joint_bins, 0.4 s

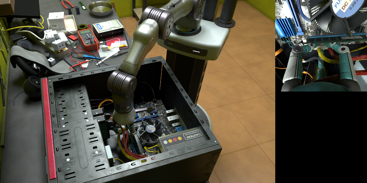R joints 2 73 48 61 -12, 555 -15 39, -4 0 -100, 98 18 -4, 19, tips 0 -16 122, 15 9 123, -13 8 122. Torso joints 597. Camera 1011 257 745, -64 -32 -70, -46 89 1

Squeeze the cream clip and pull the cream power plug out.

129 142 103 144 128 63 128 126 128 129 129 128 126 129 128 128
